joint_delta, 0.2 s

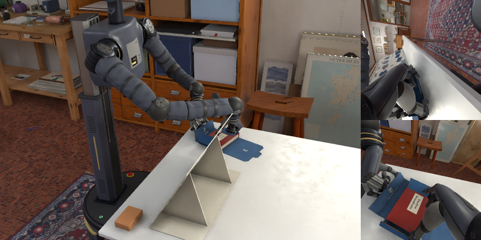R joints 60 19 -67 59 90 -76 -30, 548 -62 794, -43 -7 -90, 33 92 -23, 89, tips 13 -28 116, 16 108 123, 6 43 74, -10 40 66, -22 39 60. L joints 17 32 -50 108 55 -44 -84, 442 14 754, 62 -24 -74, 37 93 0, 39, tips 15 -10 115, 15 -84 116, 6 -43 74, -10 -40 66, -21 -39 60. Torso joints 671. Base. Camera 830 -1519 1666, -28 84 -47, 96 29 -4

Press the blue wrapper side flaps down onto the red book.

R461536529545513550490499t500497499i500500500m500500500r500500500l501500500 L500501500499502501499501t500500500m500499500r500500500l500500501 B500500500
